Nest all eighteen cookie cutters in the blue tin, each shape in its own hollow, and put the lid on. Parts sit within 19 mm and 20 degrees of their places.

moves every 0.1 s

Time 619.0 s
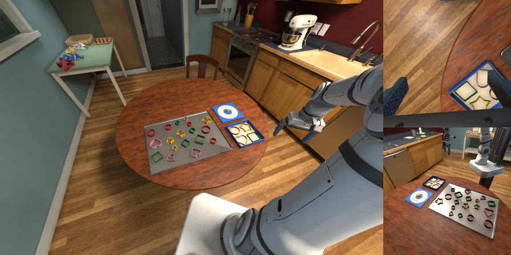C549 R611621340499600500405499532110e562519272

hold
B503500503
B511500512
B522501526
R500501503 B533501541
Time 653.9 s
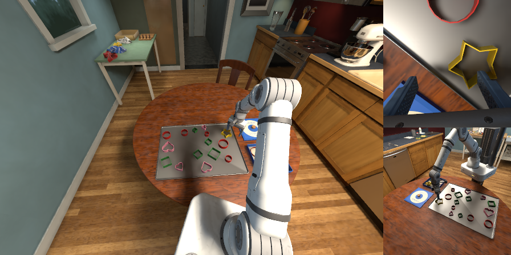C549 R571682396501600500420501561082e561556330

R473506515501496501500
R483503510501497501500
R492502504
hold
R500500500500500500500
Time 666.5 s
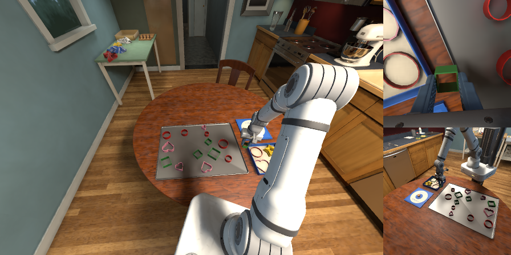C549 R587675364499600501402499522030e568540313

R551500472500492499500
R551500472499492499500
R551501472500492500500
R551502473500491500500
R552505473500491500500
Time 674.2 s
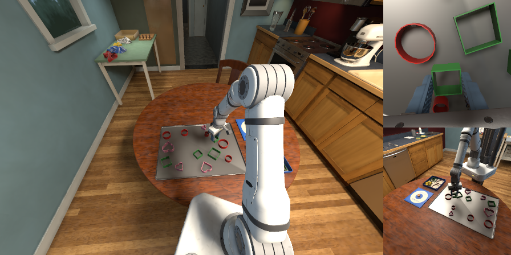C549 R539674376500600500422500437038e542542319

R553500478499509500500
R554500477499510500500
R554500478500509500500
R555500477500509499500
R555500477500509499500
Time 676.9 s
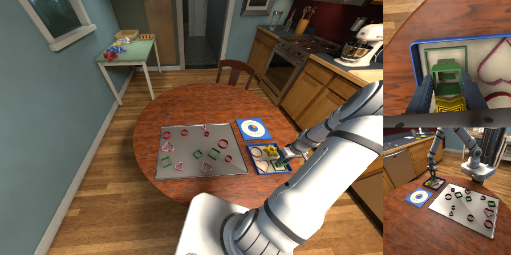C549 R634679339500600500400500492038e596544300

R500512501
R500513501
R500515500
R500515500
R500512500
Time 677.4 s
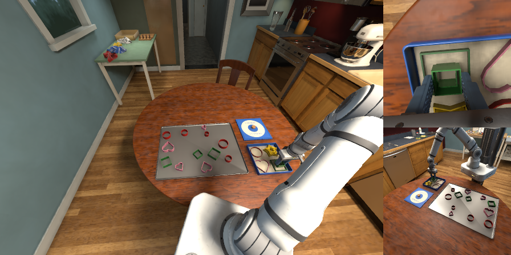C549 R634686339500600500400500492038e599548303

R500509500500500500510
R500504500500500500508
hold
hold
hold
hold
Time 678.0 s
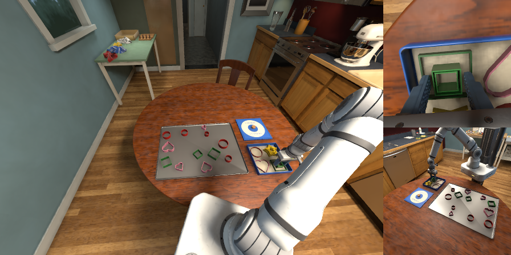C549 R634688339500600500400500492046e600550304

R500494500
R499488500
R497479500
R493474500500498500512
R483478502500496500500
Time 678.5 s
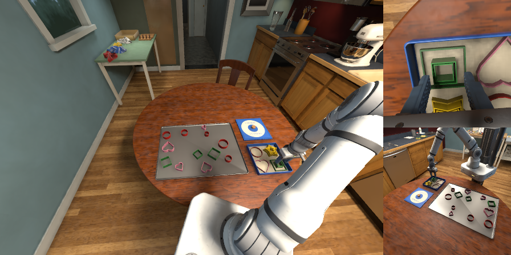C549 R632680340500600500400500491046e596545301

R471487504500494500500
R458495506500493500500
R449498507500492500500
R443500508500492501500
R442500508500492501500
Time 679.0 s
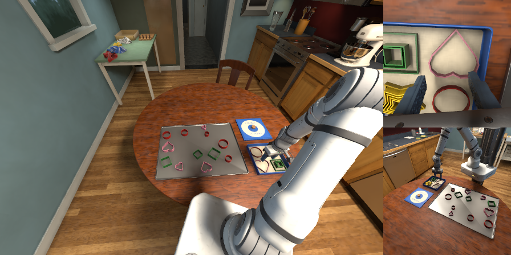C549 R609678343500600500402500478058e584539303

R442500508500493501500
R442500508500493500500
R441500508500493500500
R442500509500493500500
R442500508500492501500
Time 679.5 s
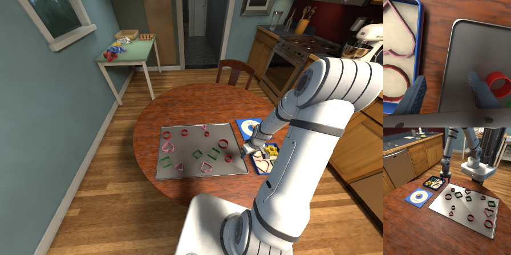C549 R580678346501600500406501466058e568535307

R442500508500492501500
R442500508500493501500
R442500509500493501500
R442500509500493501500
R441501509500492501500
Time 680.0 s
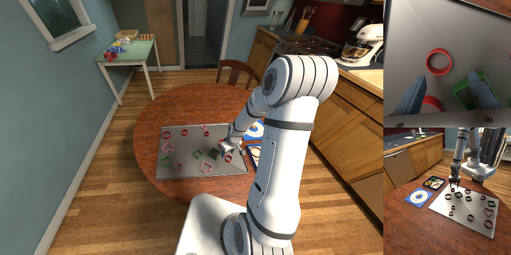C549 R550678350500600500411500454058e550535309

R441502508500492500500
R442504509500492500500
R442507509500493501500
R443509509500493501500
R447509507500493501500
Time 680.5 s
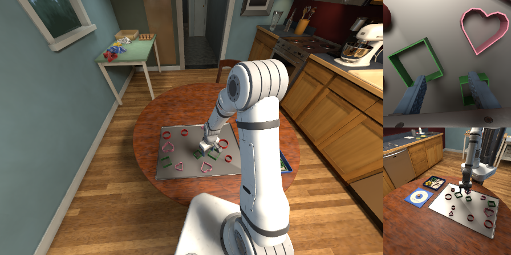C549 R521681354501600500418500443058e533538312

R454507507501493501500
R468505505501494501500
R480503503500495501500
R491502502500497500500
hold
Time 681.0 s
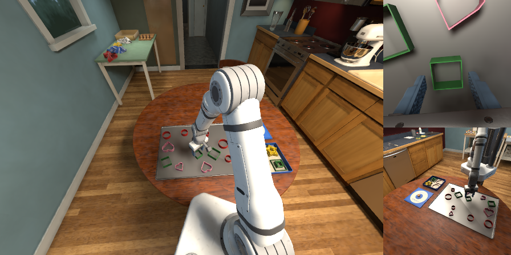C549 R509683355500600500423500436058e524541314

R500500500
hold
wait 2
R501505500
R501511500500500500496
R501514500
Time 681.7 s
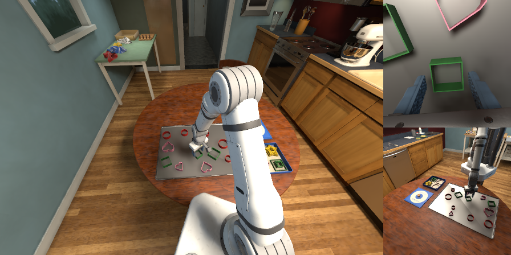C549 R509685355500600500423500436058e523543315

R500511500
R500506500500500500496
R500502500
R500500500500500501496
hold
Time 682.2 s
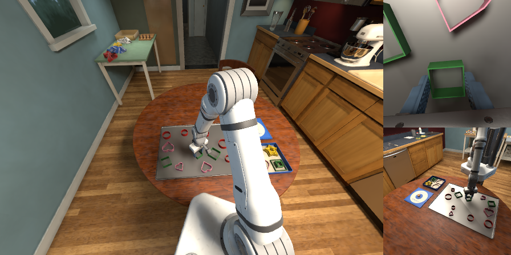C549 R509688355500600500423500436047e523545317

R500500500500500500496
hold
hold
hold
R500494500
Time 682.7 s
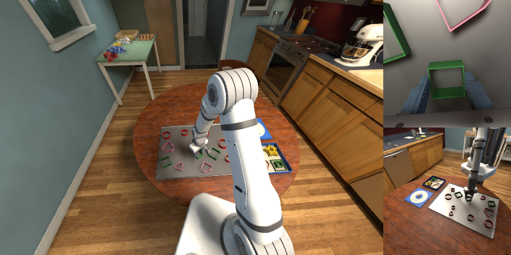C549 R509688355500600500423500436046e523545317

R501486500
R502475500
R505469499500501500500
R514471497500504500500
R525479495500506500500
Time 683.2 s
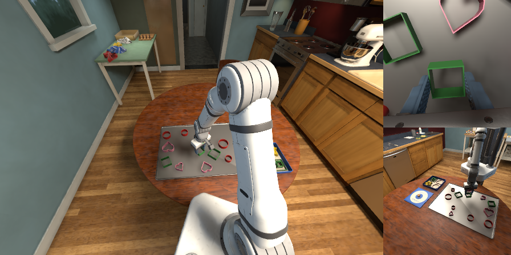C549 R513676355500600500421500439046e527537310

R539490495500507500500
R550497493499507500500
R556500492499507500500
R558500492500508499500
R559500492500508499500
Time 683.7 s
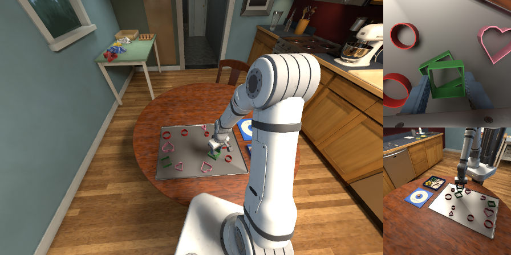C549 R539674352499600500414499450046e541533307

R559500491500507499500
R559500491500507499500
R559500492500507499500
R559500492500508499500
R560500492500508500500
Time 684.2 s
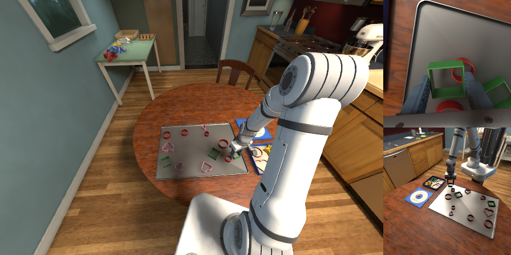C549 R568674348499600500408499461046e557533305

R559499492500507500500
R559499492500507499500
R559500492500507499500
R559501492500507499500
R560502492500507499500
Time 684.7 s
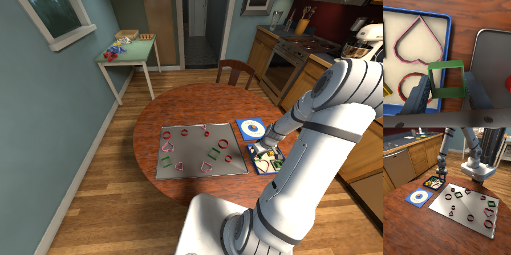C549 R598675344499600500404499473046e574534303

R560503492499508499500
R559505492499508499500
R558507492500508500500
R553507492500507500500
R546506493500507499500
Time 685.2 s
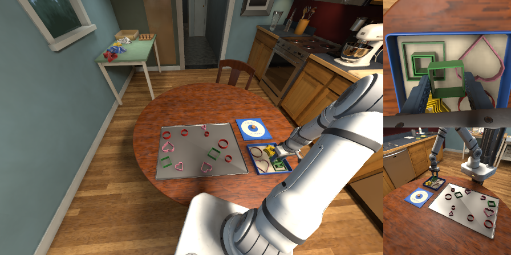C549 R626677340499600500401499486046e590541301

R533505496500506499500
R520504498500505499500
R509501499500503500500
hold
hold
hold
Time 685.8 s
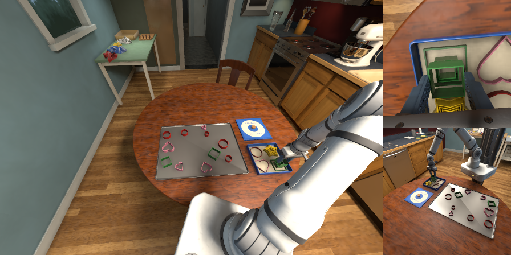C549 R634679339499600500400499492046e596544300

R500504500500500499500
R500509499
R500512499
R501513500
R500514500
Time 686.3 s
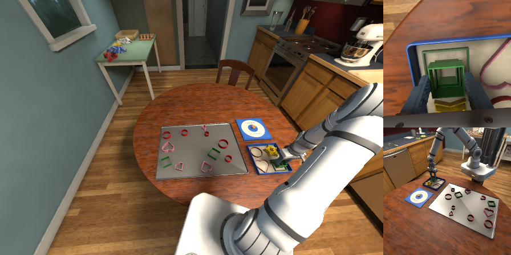C549 R634684339500600500400500492046e598546302

R500515500
R500512500
R500508500500501500510
R500504500500501500508
hold
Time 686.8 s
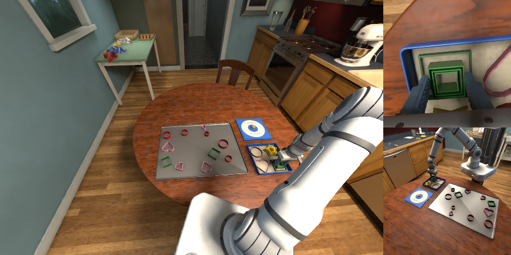C549 R634688339500600500400500493051e600550304

hold
hold
hold
R500494500
R499487500
R497478500500499500500
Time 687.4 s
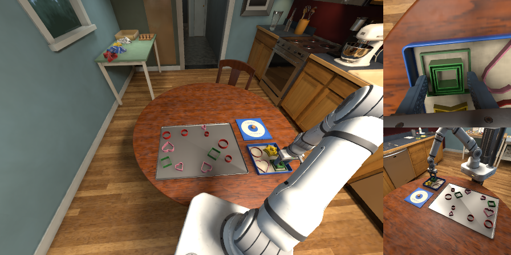C549 R634685339500600500400500493054e599548303

R493474499500499500512
R483478500500498500500
R471487500500497500500
R457495501500496500500
R447499502500497500500
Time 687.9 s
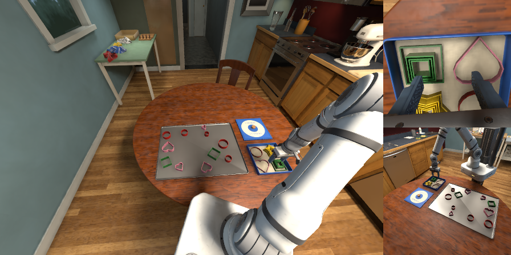C549 R620678339501600500401501488066e590540300

R442500502500497500500
R441500501500497500500
R441500501500496501500
R440500501500496501500
R440500502500497501500
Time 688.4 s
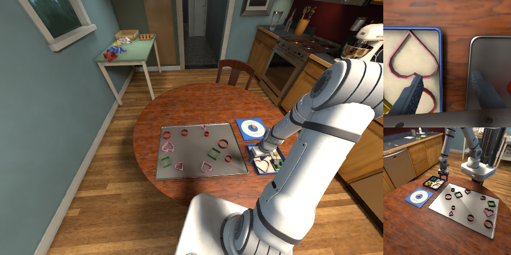C549 R591678340501600500402501482066e574535303

R440500501500497500500
R441500501500497500500
R441500501500496501500
R441500502500496501500
R441500502500496501500
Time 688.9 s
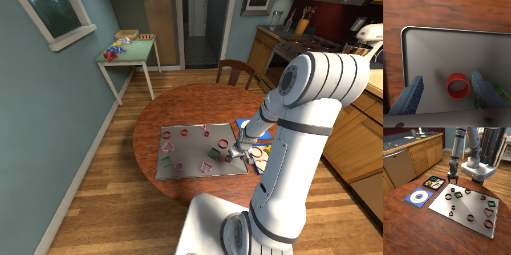C549 R561678340501600500403501476066e557532305

R440500502501497501500
R440500502500497501500
R440500502500497501500
R440500502500496501500
R440500502500496501500
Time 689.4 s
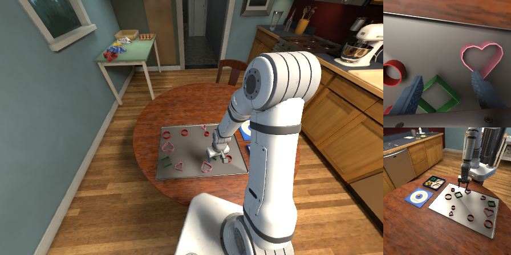C549 R531678340501600500404501470066e539532305

R440500502500497500500
R440500502500497500500
R440499502500497501500
R441499502500497501500
R441501502500496501500
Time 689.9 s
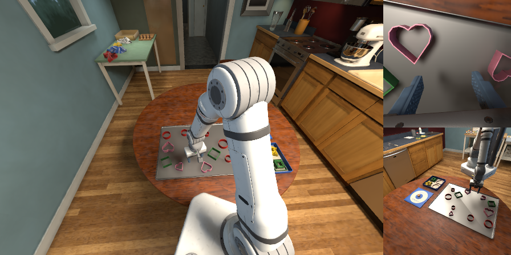C549 R501677340501600500406501465066e521534303

R440503502500496501500
R440504502500497501500
R440506503500497501500
R441508502500496500500
R446509502500496500500
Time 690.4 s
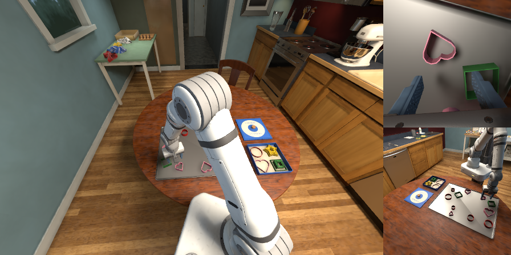C549 R471681341501600500409501459066e504541303

R454508501500497501500
R467505501500498501500
R479503501500498501500
R490501501
hold
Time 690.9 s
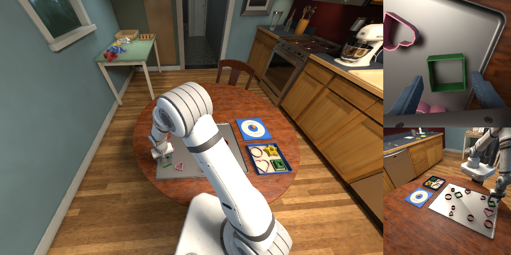C549 R458683341501600500410500456066e496547303

hold
hold
R501506501
R501512501500500500496
R501515501
R500512500
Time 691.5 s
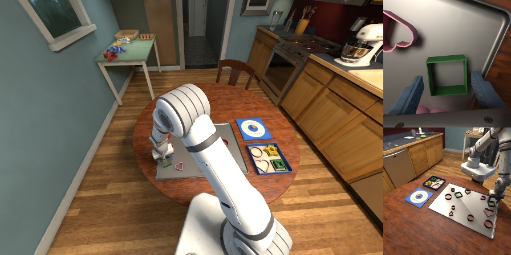C549 R459687341500600500410500456062e494549304

R500507500500500500496
hold
R500501500500500500496
R500500500
R500500500500500500496
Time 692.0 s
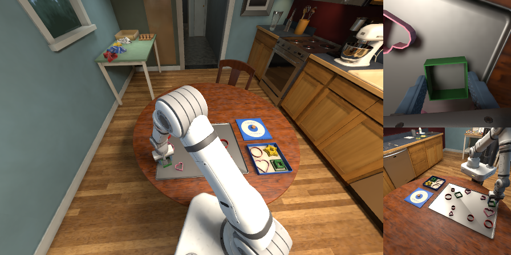C549 R459688341500600500410500456055e493550305

hold
hold
R500494500
R500486500
R502475500
R505468499
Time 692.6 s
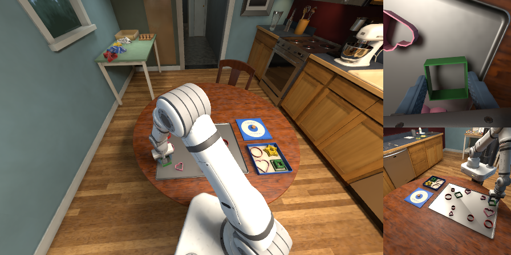C549 R459683341500600500410500456055e496547303

R515471499500502500500
R526479499500503500500
R540490499500503500500
R550496499500503500500
R557500498500504499500
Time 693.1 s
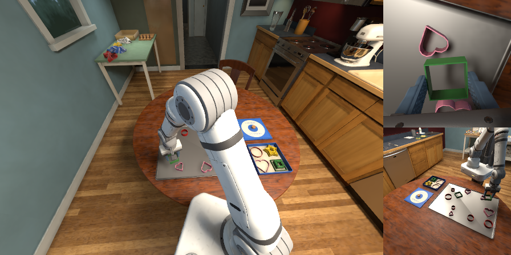C549 R474674341500600500408500460055e507538300

R560500499500504499500
R560500498500503499500
R560500499500503500500
R560500498500503500500
R560500498500504499500
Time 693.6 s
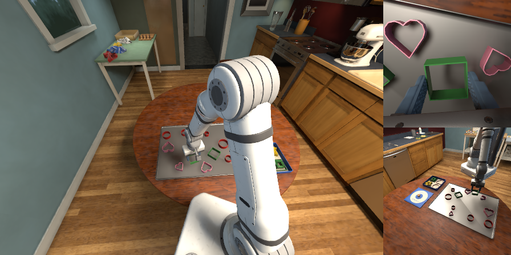C549 R504674341500600500406500466055e523532301

R560500499500504499500
R560500499500503499500
R560500499500503499500
R560500498500504499500
R560500499500504500500
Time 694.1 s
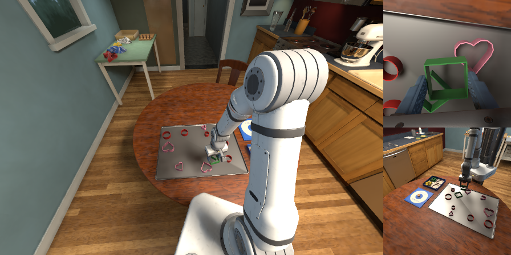C549 R534674340500600500404500472055e539530302

R560500499500503500500
R560500499500503499500
R560500499500503499500
R560500499499504499500
R561500500499504499500
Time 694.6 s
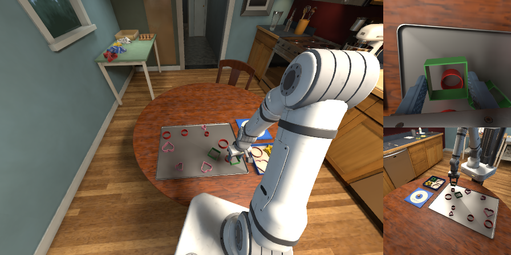C549 R564674340500600500403500477055e557530302

R561500500500503499500
R561499500500503499500
R560499499500504499500
R560500499500504499500
R561501499500503499500
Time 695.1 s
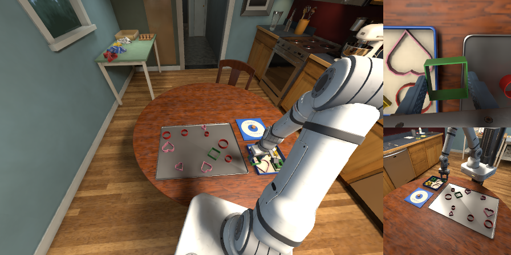C549 R594674340500600500401500484055e574533300

R561502500500503499500
R561505499500504500500
R559507499500504500500
R555507499500503499500
R547507500500503499500
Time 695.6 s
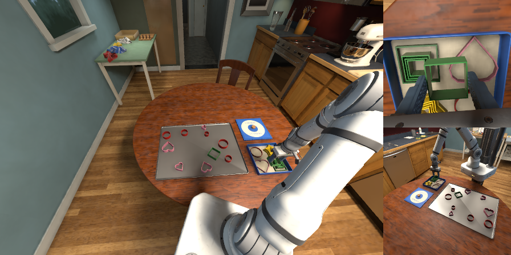C549 R624677339500600500401500489055e590540300

R534505500500503499500
R521503500
R509500500500501499500
R503500500
hold
